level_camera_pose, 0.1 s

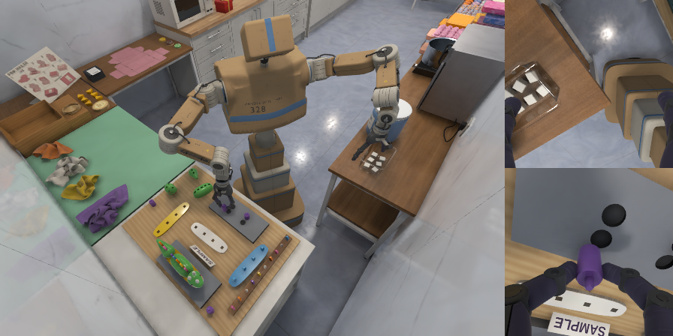R -204 1029 576, -9 97 -24, 94 0 -35, 19, tips 0 -18 145, 0 18 146. L 478 874 736, 0 100 0, -96 0 -29, 126, tips 0 75 146, 0 -74 147. Base. Camera 1915, -5 79 61, 100 7 0
R449757394491597476594500465019t500500500i500500500 L620718434500600500404500471126t500500500i500500500 B500500500

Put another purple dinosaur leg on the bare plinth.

R453759394491597476594500465004t500515494i500478490
